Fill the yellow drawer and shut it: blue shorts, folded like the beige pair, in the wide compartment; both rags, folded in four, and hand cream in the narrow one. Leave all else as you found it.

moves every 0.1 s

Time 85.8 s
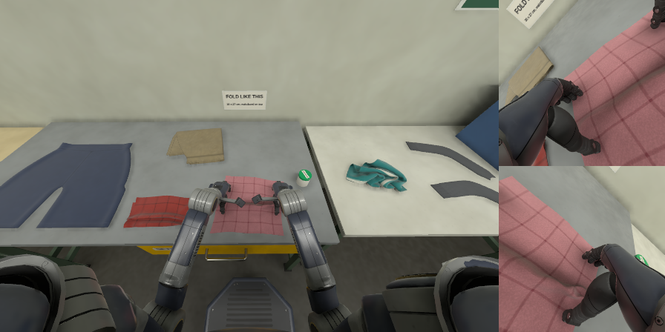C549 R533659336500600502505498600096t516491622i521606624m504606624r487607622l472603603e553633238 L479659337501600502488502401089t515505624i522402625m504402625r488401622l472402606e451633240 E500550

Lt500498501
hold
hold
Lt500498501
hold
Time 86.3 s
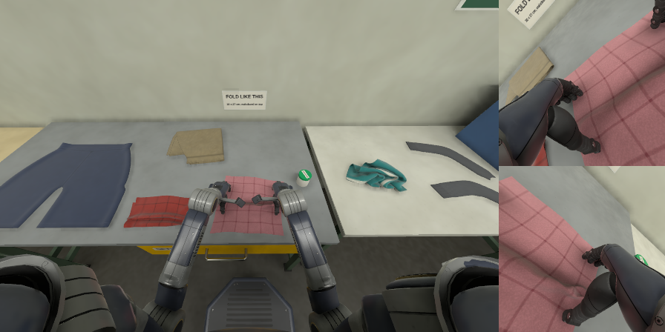C549 R533659336500600503505497600096t516491622i521606624m504606625r487607622l472603603e553633238 L479658337501600503488503401088t515505624i521402625m504402625r488401622l472402606e451633240 E500550

hold
hold
Lt500498500
hold
hold
hold
hold
hold
hold
Lt500497501
hold
hold
Lm500500499
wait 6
Rm499499500
hold
hold
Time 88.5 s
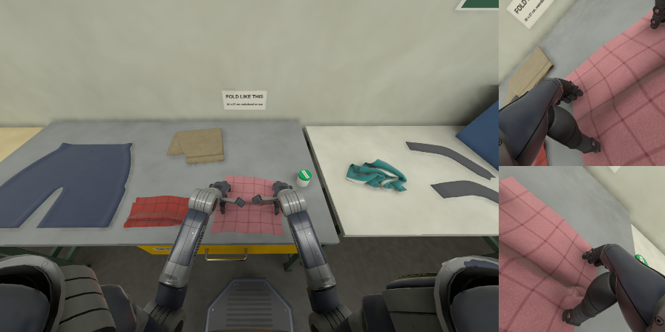C549 R533659336500600503505497600096t516491622i521606624m504606625r487607622l472603603e553633238 L479658337501600502488502401088t515505625i522402625m504402625r488401622l472402606e451633240 E500550

hold
Rm500500501 Lm500500501
hold
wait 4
Lt500498500
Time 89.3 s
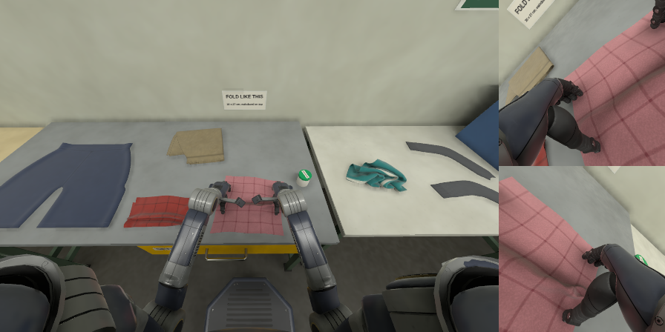C549 R533659336500600503505497600096t516491622i521606624m504606626r487607622l472603603e553633238 L479658337501600502488502401088t515505625i522402625m504402625r488401622l472402606e451633240 E500550

Rt501501501
hold
Rm500500499
hold
Rt500501500
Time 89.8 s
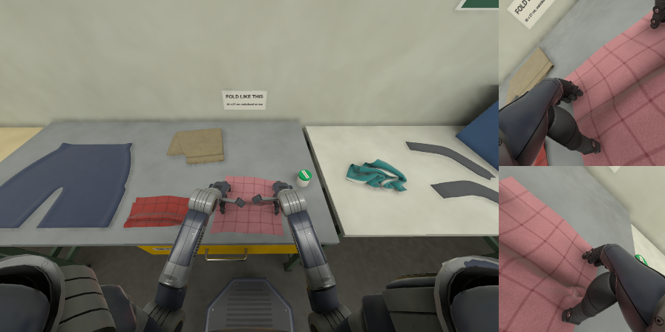C549 R533659336500600502505498600096t516491623i521606624m504606625r487607622l472603603e553633238 L479659337501600502488503401088t515505624i521402625m504402625r488401622l472402606e451633240 E500550

hold
hold
Rm500500501
Lt501497501
Lm500499500
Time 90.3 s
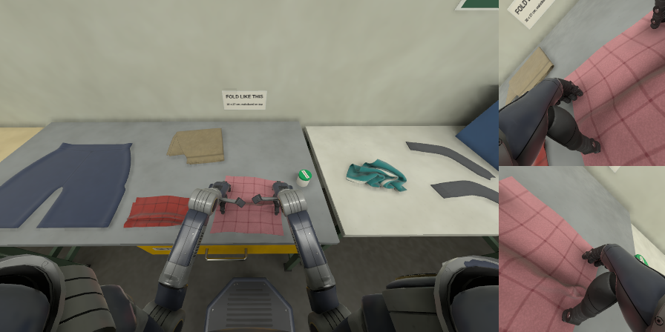C549 R533659336500600503505497600096t516491622i521606624m504607625r487607622l472603603e552633238 L479658337501600503488503401088t515505624i521402625m504402625r488401622l472402606e451633240 E500550

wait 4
Lm500500499
Lt500497500
hold
Lm500500501
Lt500497501m500500501
Rm500499500 L500504499
hold
hold
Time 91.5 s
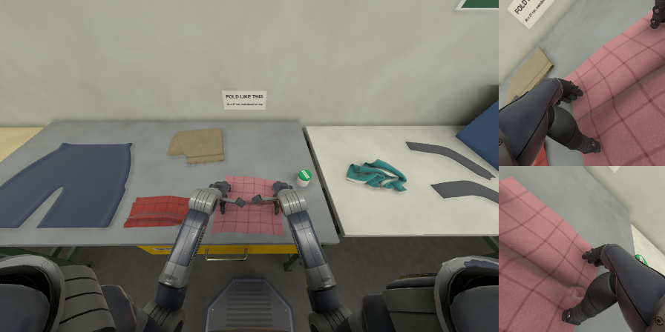C549 R533659336500600503505497600096t516491622i521606624m504606625r487607622l472603603e553633238 L479658337501600502488502401088t515505624i522402625m504401625r488401622l472402606e451633240 E500550

hold
hold
hold
hold
Lt501497501
hold
hold
Lm500501500
Lt501497500
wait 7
Rm501500500
Lt502496501
hold
hold
hold
hold
Rm500499500
hold
Rm499500500
hold
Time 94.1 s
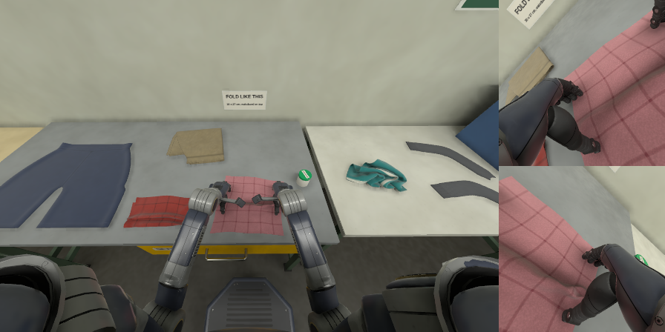C549 R533659336500600502505498600096t516491622i521606624m504607625r487607622l472603603e553633238 L479659337501600502488502401088t515505624i522402625m504402625r488401622l472402606e451633240 E500550

hold
hold
Rm500499501
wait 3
Lt502496501
hold
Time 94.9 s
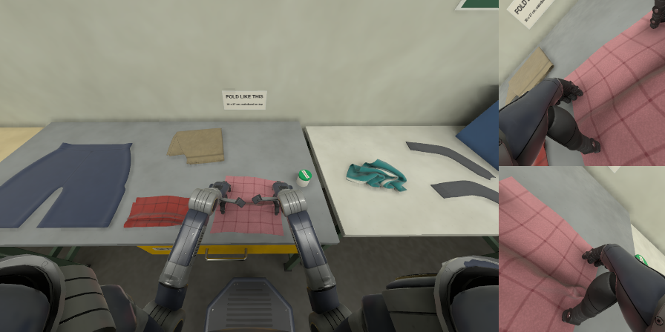C549 R533659336500600503505497600096t516491622i521606624m504606626r487607622l472603603e553633238 L479658337500600502488502401088t515505624i521402625m504402625r488401622l472402606e451633240 E500550

R501503500 Lm500500501
R501501500 L499502499
R501498500501500499500 L499499499
R501495500501499499500 L500497499502500500500t501497501
R500494499t500500501 L500496499m500500499
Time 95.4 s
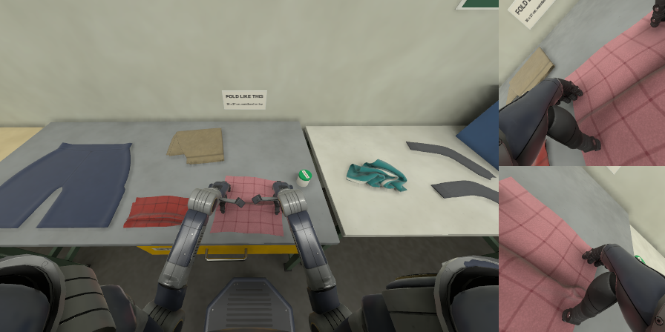C550 R533658336501600503504497600096t516491622i521606624m504606626r487607622l472603603e553633237 L479658336500600503488503401085t516502625i521402625m504402626r488401622l472402606e451633239 E500550

R500496498t499497501m500501500
Rm500501499 Lt499502499
L500499499t499503499
Rt500499500
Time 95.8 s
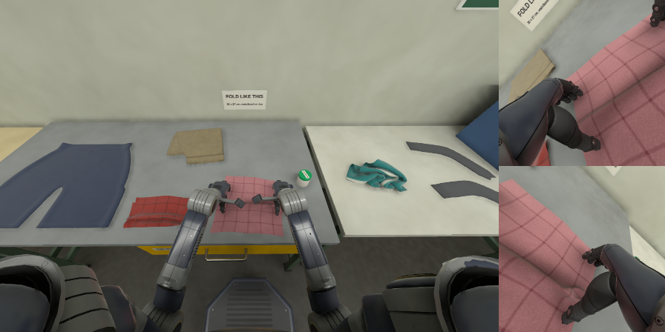C550 R533657336501600503504497600096t515488623i521606624m504606625r487607622l472603603e553633237 L479657336500600504488504401085t516502625i521402625m504402625r488401622l472402606e451633239 E500550

R500499498t500509501i500495501m500495500r500495500l500496502 Lt499497499i500505500m500505500r500504500l500503501
R501497494i500488501m500487500r500488500l500490505 L501497500t499496501i499503501m500502501r500505500
R501495489t500514501i500486501m500487500l500490505 L502495501500501500500t500490501i499506501m500503500r500507500l500504502
R501497489i500488500m500488500r500489500l500489503 L502496501t500495500i500505500m500505500r500504500l500503501
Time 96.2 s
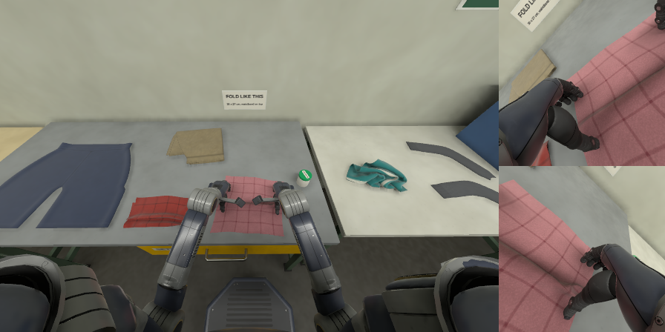C550 R533656334501600504504496600083t515497624i521594626m504595625r487596622l472594607e558633237 L479656337501600504487504401079t515499625i521406626m504404626r488406622l473408608e451633240 E500550

R501500491500499501500i500488500m500488500r500489500l500489502 Lt500499499i500503499r500504500
R501504495i500489500m500488500r500489500l500493501 L500503500t500500499i500502499m500505500r499503500
R500507497t500502498i500490500m500489500r500489500l500495500 L500506499t500497500i500501500m500502500
Rt500509499i500495500m500495500r500495500l500496500 Lt500487500i500506501m500504500
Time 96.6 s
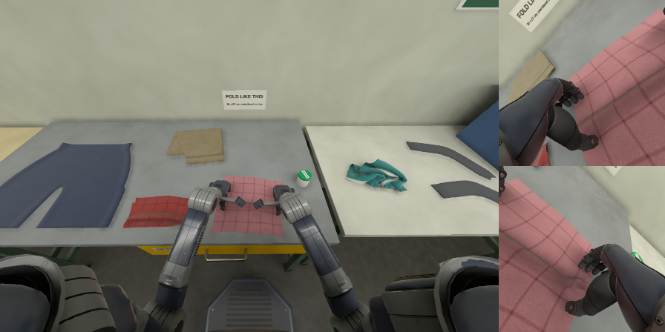C550 R533657332500600504503496600061t515504625i521580626m504581625r487583622l472583610e567633237 L479657337500600504487504401070t515495624i521410625m504410625r487411622l473410609e451633240 E500550

Rt500511500i500497500m500497500r500495500 L500501499t500496500i500503500m500501500
R500500499t500502500i500498500 Lt500503500i501500500
Rt500506500i500495500m500496500 Li500498500
Rt500502500i500499500m500499500
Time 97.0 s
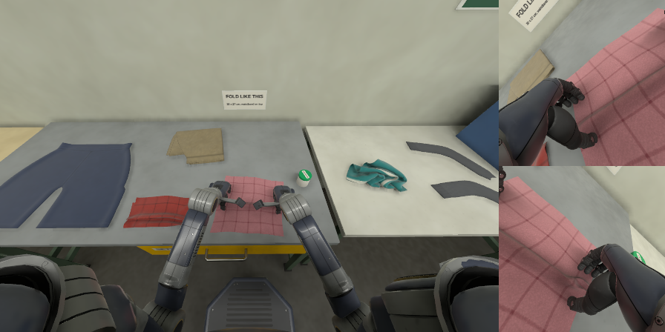C550 R533658331500600504503496600050t515512624i521576626m504577625r487578622l472580609e567633237 L479657337500600504487504401066t515493625i521412626m504412625r487411622l473410609e451633240 E500550

Rt500510499i500496499m500498500
Rt500502500i500503500m500501500
hold
hold
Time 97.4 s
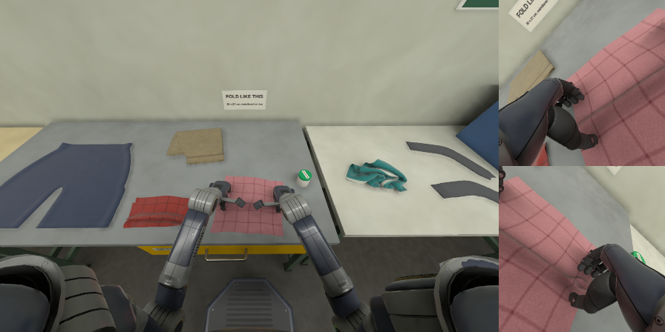C550 R533658331500600503503497600044t515518624i521576625m504577625r487578622l472580609e567633237 L479657337500600504487504401068t515495625i521412626m504412625r487411622l473410609e451633240 E500550

hold
hold
R500502499 L499501499
R500504499 L499504499
R500506499 L500504499
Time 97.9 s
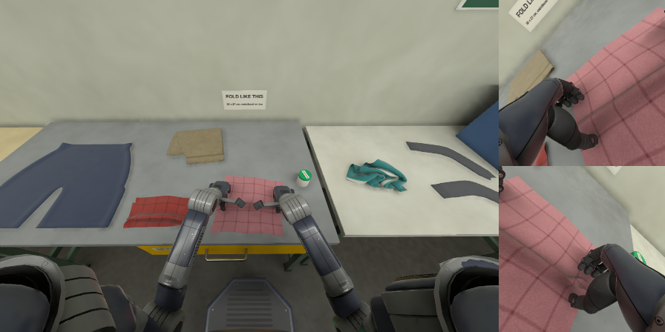C549 R533658332500600504503496600045t515517624i521577626m504577625r487578622l472580609e568632237 L479658337501600504487504401068t515495625i521412626m504412625r487411622l473410609e451633239 E500550

R500508499t500499500 L500504499
R500507500 L500505500
R500505500
Rt501497501
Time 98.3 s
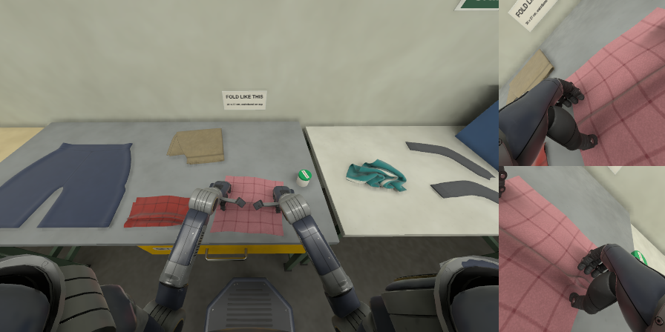C549 R533658332500600503503497600044t514518624i521577626m504577625r487578622l472580609e567633238 L479658338501600504487504401068t514495624i521412626m504412625r487411622l473410609e451633241 E500550

L499504499t501500500
Rt501496501
R501504500t501497501i500499500r500499500 Lt501499500i500499500m500501500l500501500
Rt501507501i500490500m500491500r500490500l500492500 Lt501491500i500508500m500509500r500509500l500511501
Rt500510500i500488500m500488500r500487500l500489500 Lt501488500i500511500m500512500r500511500l500513500
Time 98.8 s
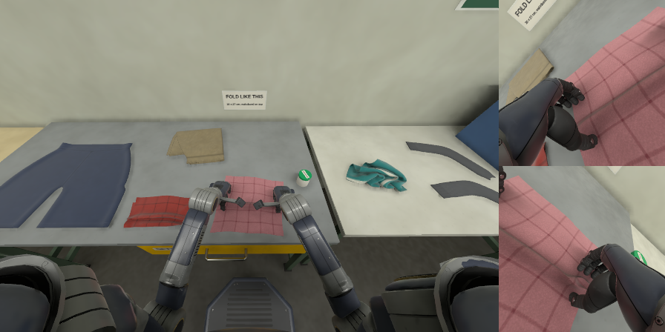C549 R533658332500600503503497600038t515519625i521572626m504572625r487572622l472575610e567633238 L479658337501600503487503401063t515494624i521416626m504417625r487416622l473417610e452633241 E500550

Rt500508500i500492500m500492500r500494500l500493500 Lt500487500i500510500m500512500r500511500l500512500
Rt501508499i500497499m500500499r500495499l501494500 Lt500488500i500512500m500512500r500512500l500510500
Rt500503500i500498500m500497500 Lt501489500i500513500m500512500r500513500l500510500
Rt500504500i500498500 Lt501489500i500509500m500505500r500508500l500505500
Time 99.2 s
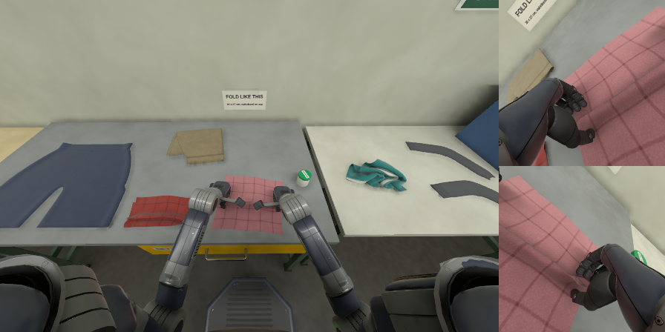C549 R533658332500600503503497600027t515525624i521566625m504568625r487566621l473568610e567633238 L479658337501600503487503401040t514485624i521429626m504430625r487429622l473429609e451633241 E500550

Rt501500500i500501500m500499500l500498500 Lt501489500i500506500m500505500r500506499l500504500
Rt501510498i500495499m500499499r500496500l500495500 Lt501488500
Rt502517496i499491498m500498499r500495500 Lt501497499i500504499r500508500l500507500
R500505502t502521494i499489497m500496499 Lt502491498i500509498m500505499r500509500l500508500
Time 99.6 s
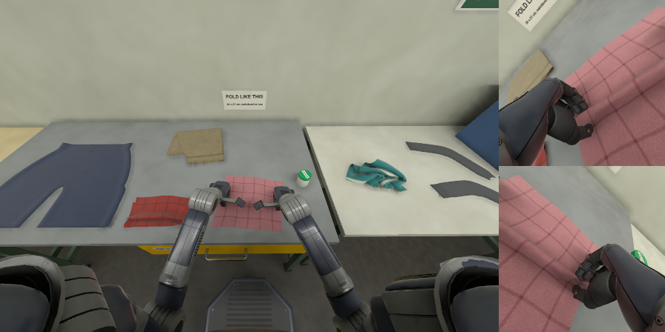C549 R533659332500600503503497600011t516536622i521559624m504564624r487561621l473563610e568633238 L479658337501600503487503401026t514477624i521437625m504435625r487438622l472436609e451633240 E500550

Rm500496499l500498500 Lt502484496i500512497m500507498l500508500
R500503500t500505499i500497499r500498500l500498500 Lt502481495i500512497m500507498
R500503499t500500501i500500501m500499501 L500503499m500505499r501503500l500503500
R500504499t499497502i500501501m500500501l500498500 L500503499t501495499i500504499r500503500l500503500
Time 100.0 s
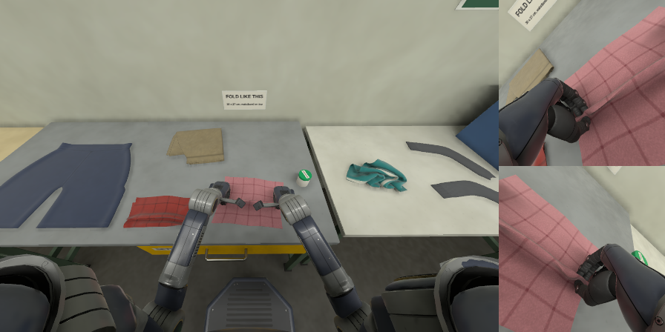C549 R533659332500600504503496600003t516541621i520556623m504561624r487559621l473561610e568632238 L479659337501600504487504401005t515464621i521446624m504442624r487444622l472443609e451633240 E500550

Rt499496502r500498500l500498500 Lt500499501i499502500r500503500
Rt499495502i500502501m500500501r500498500l500498500 L500504498t500501501r500503500l500503500
R500505499t499494502i501502501 L500505498t500503502i500501501m500501501r500503500
Rt499493502i501503501r500498500 Lt500504501l500502500
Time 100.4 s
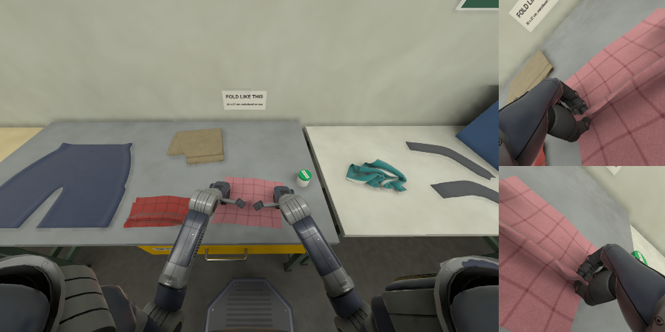C549 R533659332500600504503496600004t516540622i521556624m504561624r487557621l473559610e568632238 L479659338501600505487505401004t515464622i520446624m504444624r487448622l472446609e451633240 E500550

Rl500499500 Lr500502500l500502500
Rt499493502m500501501 Lt500503501r500502500l500502500
Ri500502501 Lt500503501
Rt499493502
Ri500502501 Lt500504502
hold
Rt500493502i500503501
Rt500498501i500500501m500500501 Lt500499500i500503500m500502500r500501500l500501500
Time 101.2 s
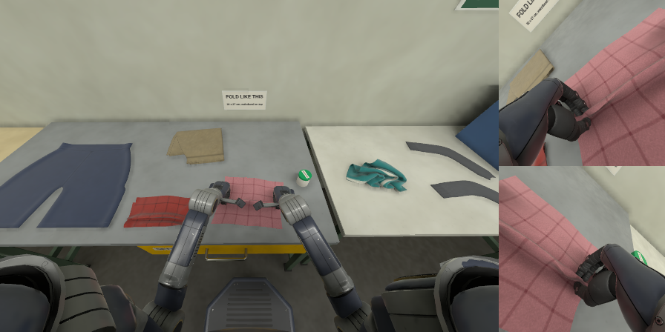C549 R533659332500600505503495600006t516538622i521557624m504561624r487556621l472558610e568632238 L479659338501600505487505401005t515465623i521447625m504444625r487450622l472448609e451633240 E500550

Rt501505499i500497499m500498500 Lt501492498i499507498m500504499
Rt501512496i499493498m500496499 Lt502485495i499511496m500506498
Rt501513496i499493498m500496499r500499500l500499500 Lt502484495i499511496m500506498r500502500l501502500
Rm500496499
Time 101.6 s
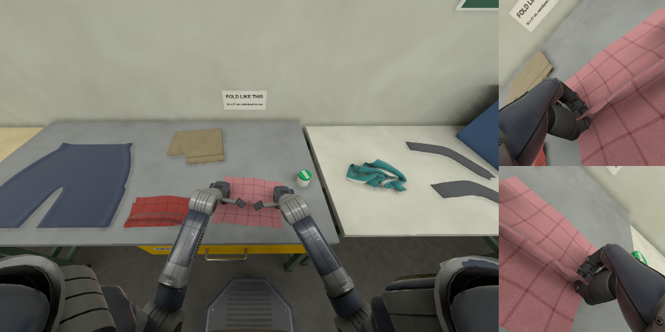C549 R533659332500600505503495600001t515541622i520555624m504559624r487555621l472557610e568632238 L479658338501600505487505401001t515464623i521448625m504446625r487452622l472450610e451633240 E500550

Ri500493498m500496499r500499500l500499500 Lt502485495i499511496m500506498
Rt502512495i500492497m500496499r500498500l500498500 L499506499t502484494i499512496m501507498
R501506499
Ri500491497 Lt502483494
